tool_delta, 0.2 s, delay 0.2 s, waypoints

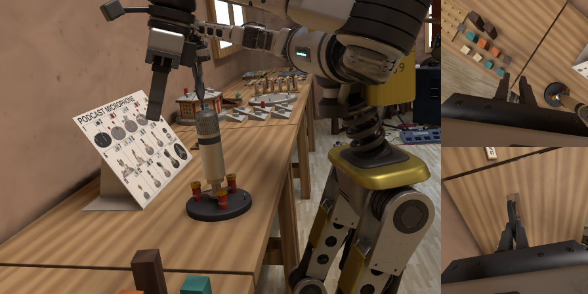R -113 188 1636, 0 100 1, 97 0 -25, 7. L -118 108 617, -34 94 -4, -11 0 99, 21. Base. Camera 1256, -4 28 96, 99 13 0

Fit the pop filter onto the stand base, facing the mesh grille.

R478495460501499499493 L500500500500500499500 B500500500
